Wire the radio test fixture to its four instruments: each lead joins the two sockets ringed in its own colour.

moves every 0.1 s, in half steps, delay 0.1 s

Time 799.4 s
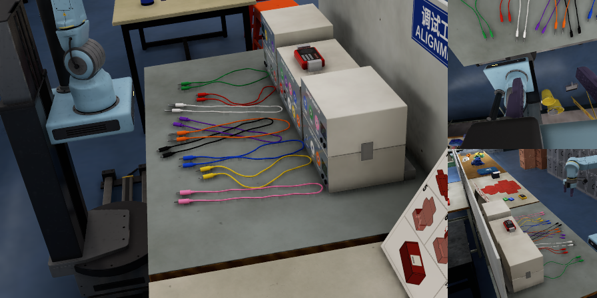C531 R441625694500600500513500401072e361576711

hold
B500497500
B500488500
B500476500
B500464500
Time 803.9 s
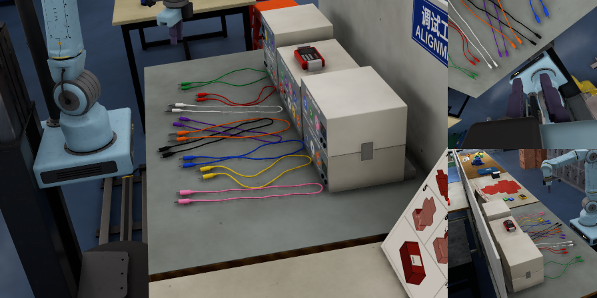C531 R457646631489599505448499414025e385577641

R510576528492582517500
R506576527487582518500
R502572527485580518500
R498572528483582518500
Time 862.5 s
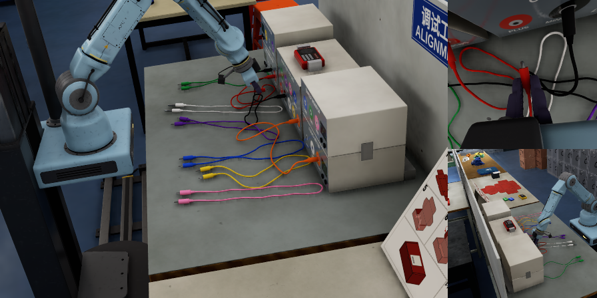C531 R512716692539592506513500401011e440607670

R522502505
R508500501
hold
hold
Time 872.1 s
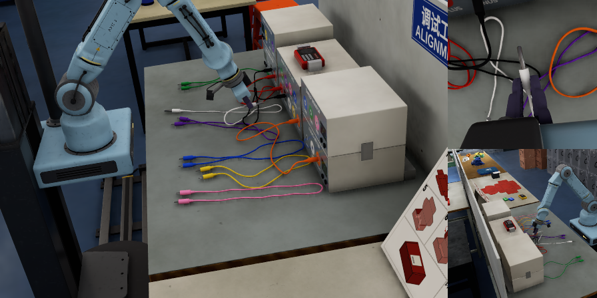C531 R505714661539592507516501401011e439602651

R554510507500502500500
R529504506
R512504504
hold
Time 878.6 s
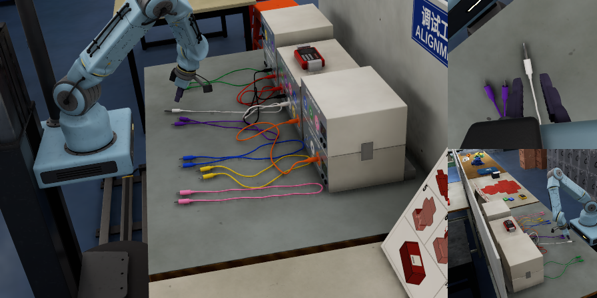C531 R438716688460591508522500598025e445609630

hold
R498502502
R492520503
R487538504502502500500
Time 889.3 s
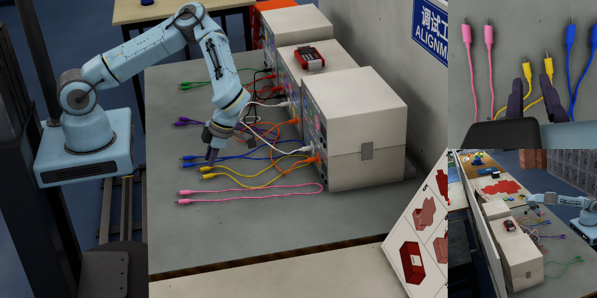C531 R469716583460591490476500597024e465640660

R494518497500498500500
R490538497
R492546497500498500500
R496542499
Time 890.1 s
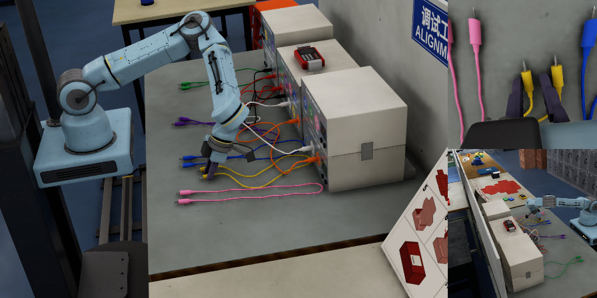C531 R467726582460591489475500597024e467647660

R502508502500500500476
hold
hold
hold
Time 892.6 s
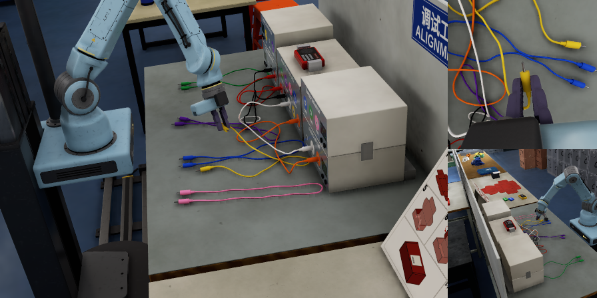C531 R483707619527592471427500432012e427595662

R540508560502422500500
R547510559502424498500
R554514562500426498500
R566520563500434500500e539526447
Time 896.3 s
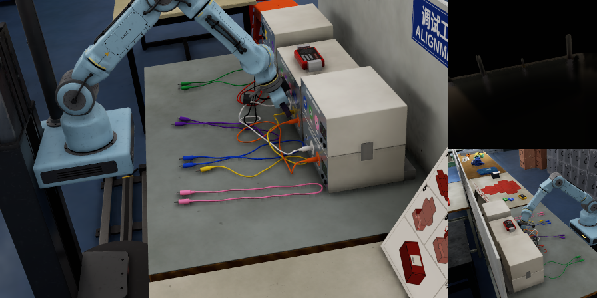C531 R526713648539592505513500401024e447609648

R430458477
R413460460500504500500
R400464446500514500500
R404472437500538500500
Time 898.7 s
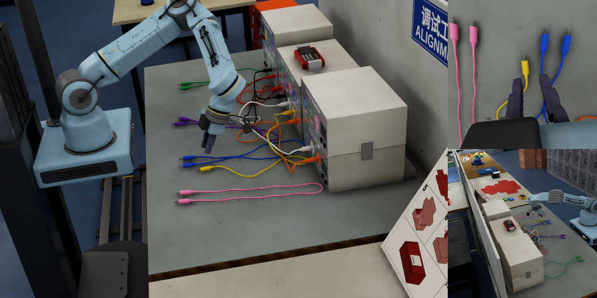C531 R466714593461591488472500596024e460635669

hold
hold
R500500502500500500500
hold
R498510498
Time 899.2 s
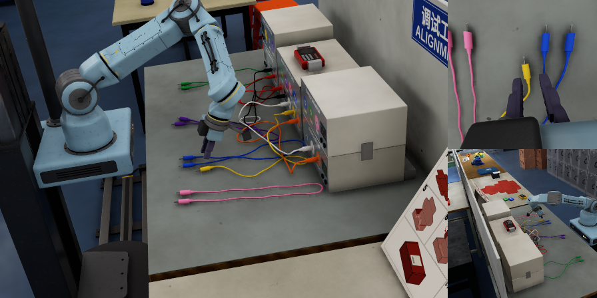C531 R466715593460591489474500597024e461636669

R497530496
R495544495502502500500
R496542497
R498534498
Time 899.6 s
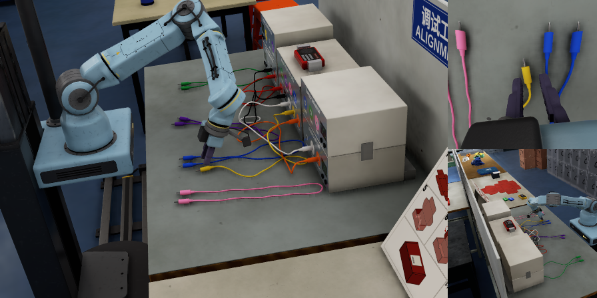C531 R465722592460591490475499597024e463641667

R500524502
R500516502
hold
R500508502500500500476
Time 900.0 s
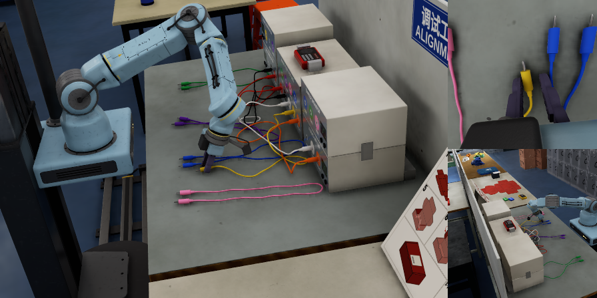C531 R465726592460591490475500597024e464643667

hold
hold
hold
hold
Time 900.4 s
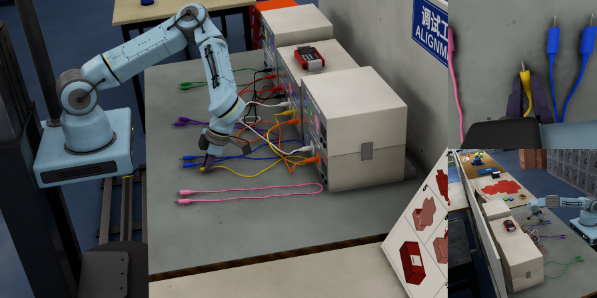C531 R465726592460591490475500597012e464643667

hold
hold
hold
R500488502
R501466508502494498500
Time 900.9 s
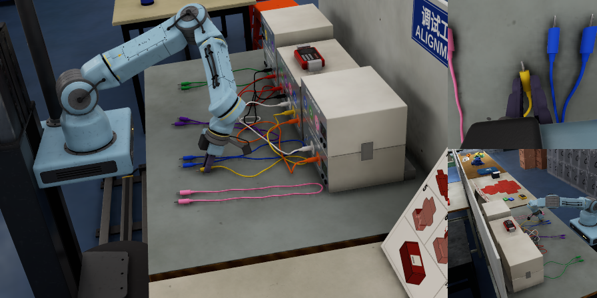C531 R465726592460591490475500597012e464643668

R501444524500478498500
R500434546500460500500
R503436571500444500500
R503446585500436500500
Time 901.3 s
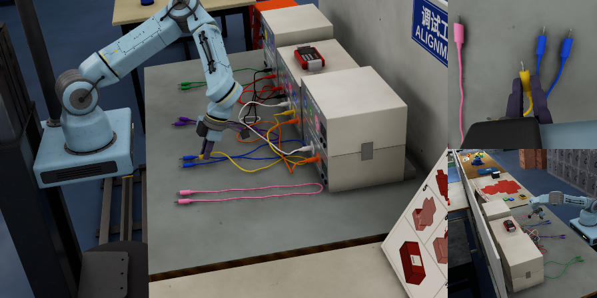C531 R465714600464592482455499589012e453629679

R503454595498432500500
R505460600498432500500
R505466602500432500500e401454574
R508468604500432500500e397456563
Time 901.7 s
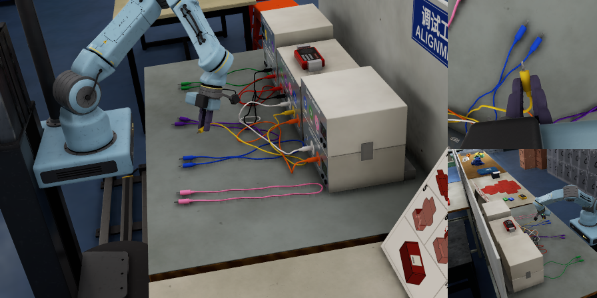C531 R466704621478592466416500555012e432617698

R508470604500432500500
R510472606500432500500
R512476607500432500500
R511476610500432500500
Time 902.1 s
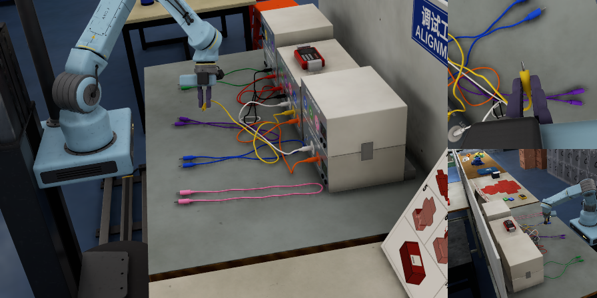C531 R468697644498591460400500506012e410607706

R512476609500432500500
R515478611502430498500
R516480609502432498500
R517480611500432500500
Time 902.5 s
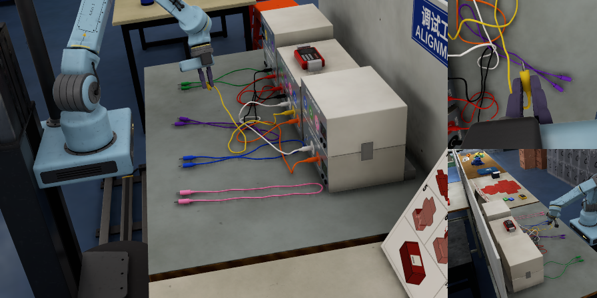C531 R471692669519592464411500454012e394600705

R517482611500432500500
R521482612502432498500
R523482614502432498500
R525484612500434500500
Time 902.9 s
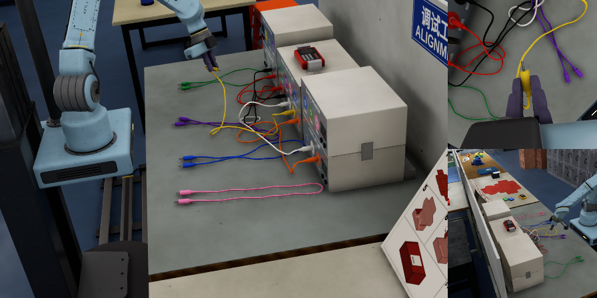C531 R475688694534591478445500416012e390596701

R529484617500438500500
R531486617502442498500
R539490618502448498500
R549492616502456500500
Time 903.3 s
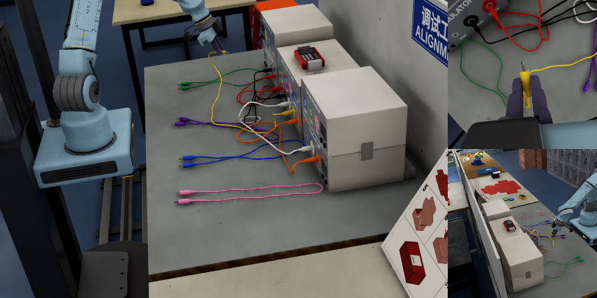C531 R481685720540591496489500401012e395597700

R562498607502466500500
R574502599502476500500
R581510573500488500500
R582516549
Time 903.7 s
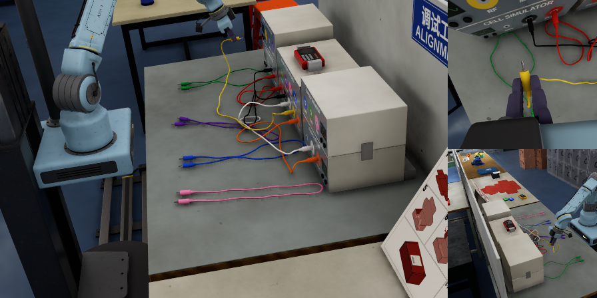C531 R495685743540591505513500401012e409608707

R569518525e554554521
R549514509e539538513
R526508499e520520505
hold
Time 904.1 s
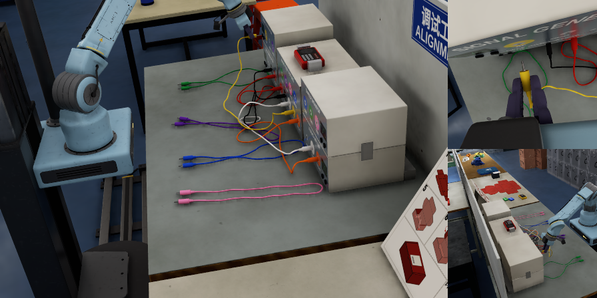C531 R508688748540591505513500401012e418616710

hold
hold
hold
hold
R510502503
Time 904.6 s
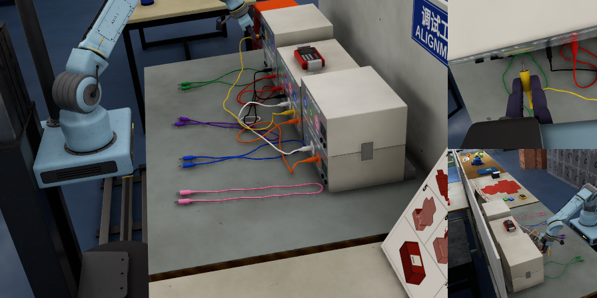C531 R508688748540591505513500401012e418616710

R519502507
R524502505
R520500503
R522498503502500500500
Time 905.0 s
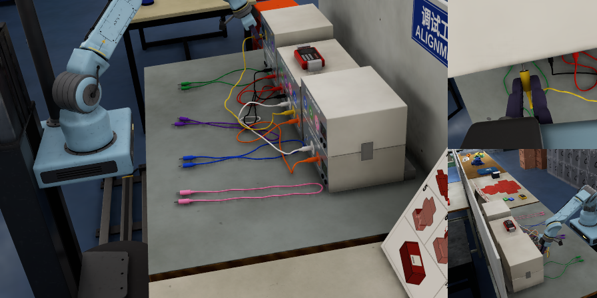C531 R512688749540591505513500401012e422620710

R524500503
R526500503
R526500503500498498500
R520500503
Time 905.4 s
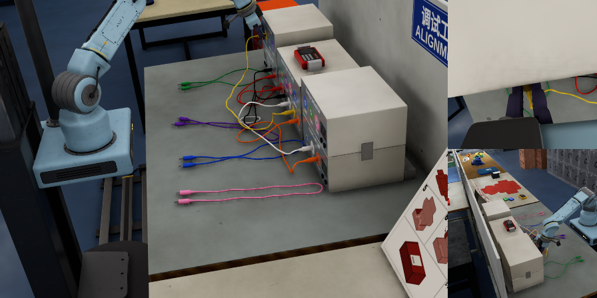C531 R515688749538592505512501401012e425623710

R520500503
hold
hold
R510500501
R500500500
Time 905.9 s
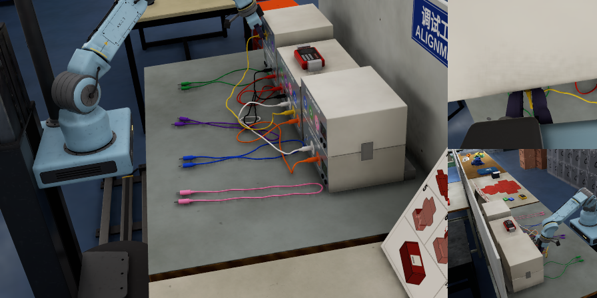C531 R515688749538592505512501401012e425622710

R498500500
hold
hold
R498500500500500500513
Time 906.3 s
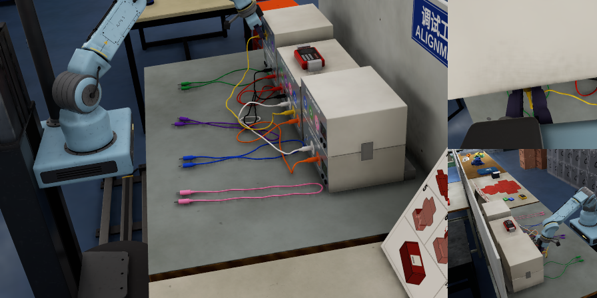C531 R515688749540592506513501401012e424621710

hold
hold
hold
hold
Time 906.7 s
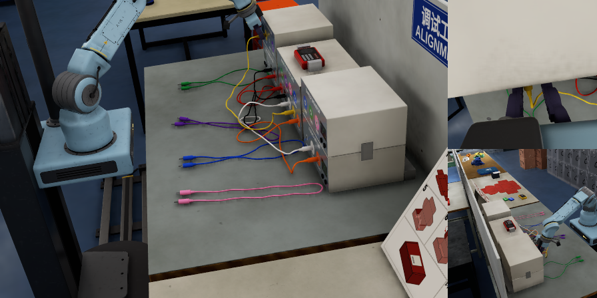C531 R515688749540592506513501401025e424621710

hold
R489486494
R475474489
R456472470
R438478449
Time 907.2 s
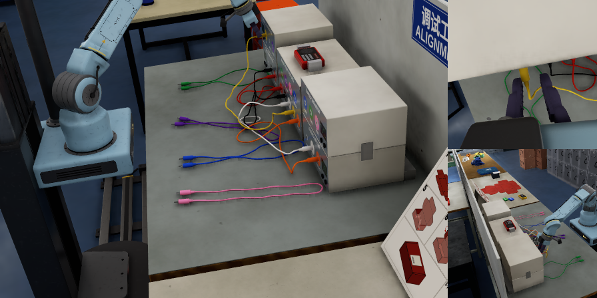C531 R510684746540592506513501401025e419615708

R427486426
R426494407498504500500
R429504396498514500500
R436508391500524500500
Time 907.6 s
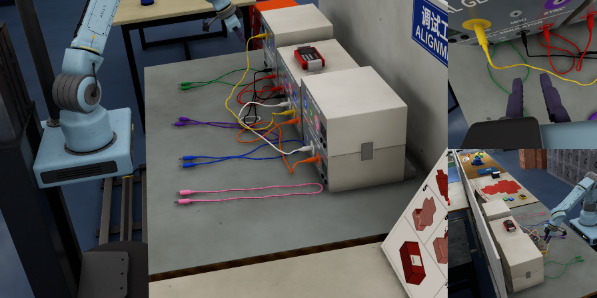C531 R494682727541591504509501400025e405599698

R441514383500536502500e449466477
R447516382498548502500
R454516391498560502500
R460516392500568502500
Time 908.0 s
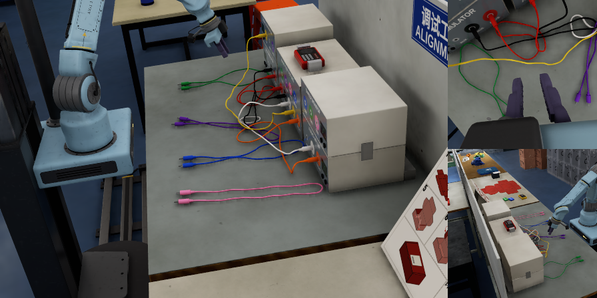C531 R482685701539592490474501403025e395593695

R464518394498572502500
R464518394498578502500
R467518399498580500500
R469518399498580500500
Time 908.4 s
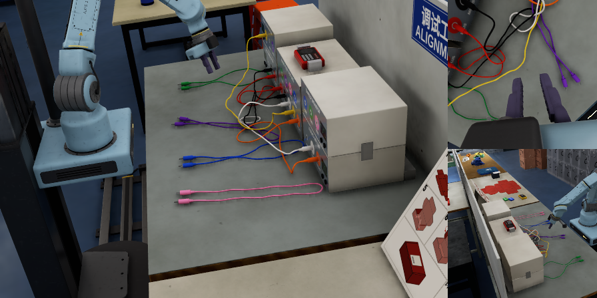C531 R474689678528592471426501432025e393597701

R471518401498578502500
R471518399500580502500
R473520403500578502500
R473520403498578502500
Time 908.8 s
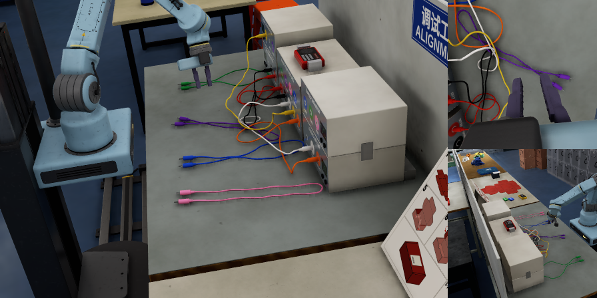C531 R467693656506592461401500486025e402604706

R475522404498578502500
R476524406500578502500
R476524406500576500500
R478524406500578500500
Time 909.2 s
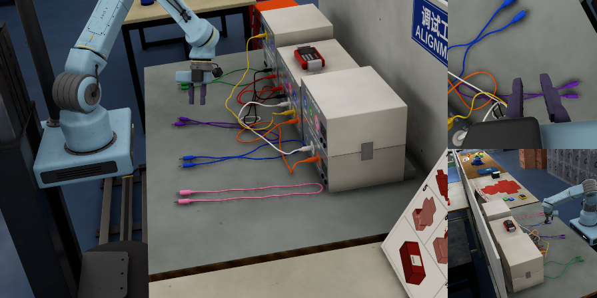C531 R462698635482592464410500544025e420613704

R480526409500576502500
R482528409500576502500
R482532411500578500500
R481536415500576500500
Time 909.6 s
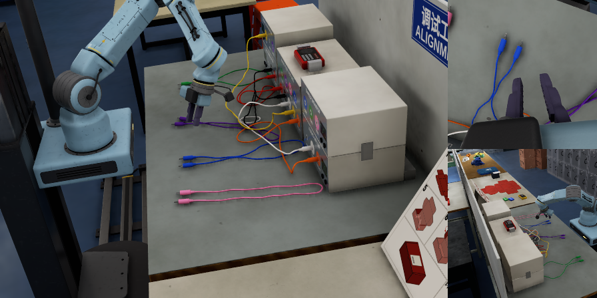C531 R457705615464591480451500587025e443623691

R486538425500568500500
R486538438500558500500
R488538454500536500500e548544446
R489534474500516500500
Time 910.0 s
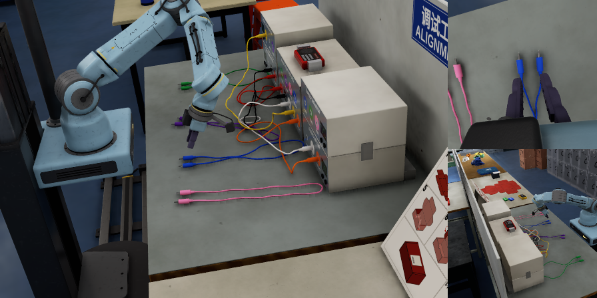C531 R454713601459591497491499600025e457633675

R493520491
hold
hold
hold
R496518497
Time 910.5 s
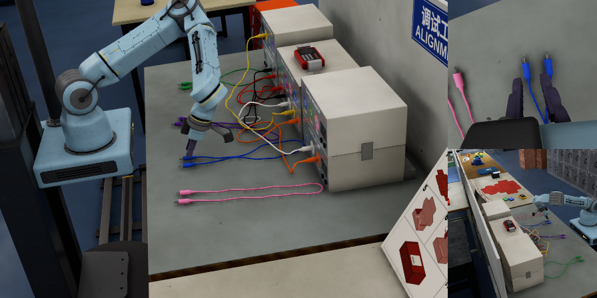C531 R453716600459591498493500600025e459635673

R493538495500502500500
R494542497
R496536501
R498526502
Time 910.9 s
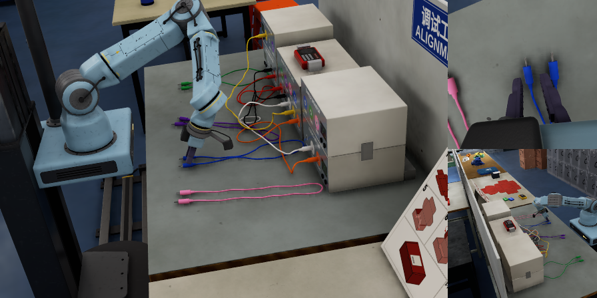C531 R452723599459591498494500600025e462641672

R500518502
hold
hold
R500504500500500500476
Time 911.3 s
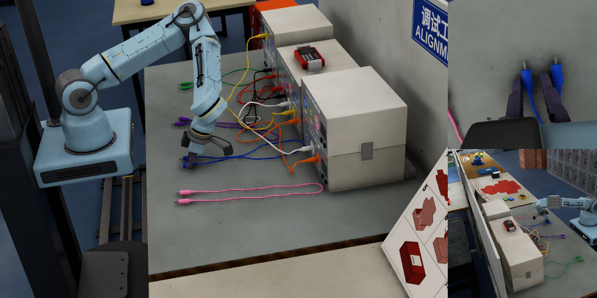C531 R452726599459591498494500600025e462642672

hold
hold
hold
hold
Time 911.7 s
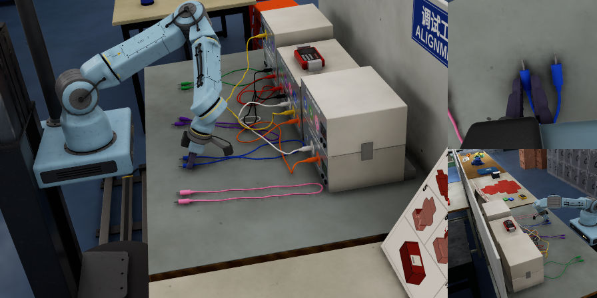C531 R452726599459591498494500600012e462643672

hold
hold
hold
R502484500500498500500
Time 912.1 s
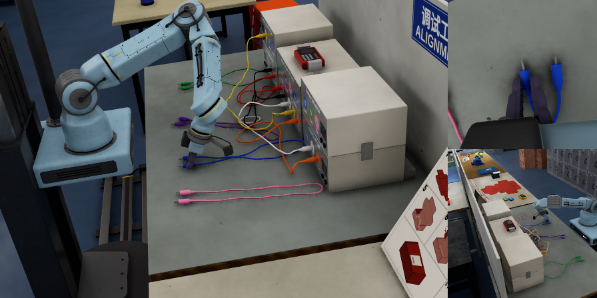C531 R452726599459591498494500600011e462643672

R502462500500490500500
R504448499500468498500
R511444495500444500500
R517442494500426500500
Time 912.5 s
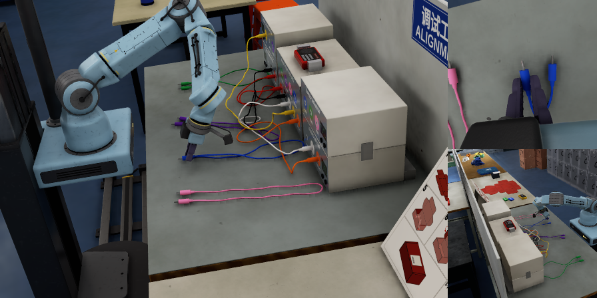C531 R453716599461591488470500595011e457633676

R521446495500416500500
R527448496498412498500
R535450497498414498500
R540454499500414500500
